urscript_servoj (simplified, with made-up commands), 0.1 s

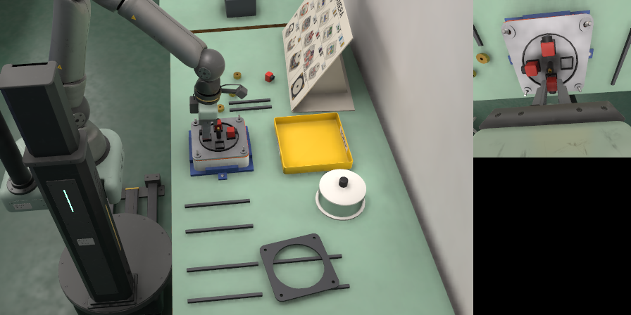R joints 55 13 -50 120 10 58 -22, -33 -370 886, 0 11 -99, -100 -2 0, 19. Torso joints 383. Base. Camera -1079 -398 1912, 67 -3 -74, -8 -100 -3
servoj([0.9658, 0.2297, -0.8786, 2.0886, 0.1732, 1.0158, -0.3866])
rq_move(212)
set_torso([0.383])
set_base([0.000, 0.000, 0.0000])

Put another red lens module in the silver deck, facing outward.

servoj([0.9546, 0.2129, -0.8847, 2.0862, 0.1543, 1.0246, -0.3685])
rq_move(255)
set_base([0.000, 0.000, -0.0001])
